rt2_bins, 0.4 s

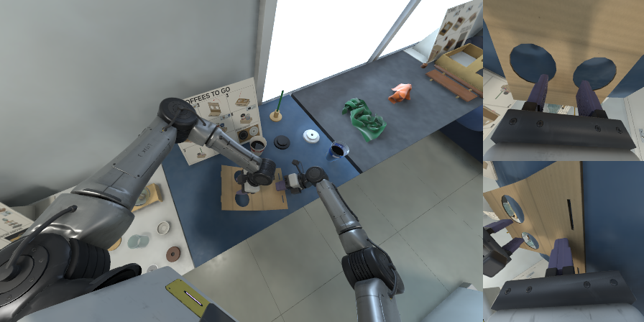R 494 -6 797, -43 65 -63, 35 -52 -78, 0. L 394 140 846, -26 40 -88, -83 -55 0, 50. Base. Camera 214 31 1524, 38 22 -90, 51 -86 0

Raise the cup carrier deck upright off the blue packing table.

0 128 128 128 128 128 128 252 102 168 170 76 95 132 119 128 128 128
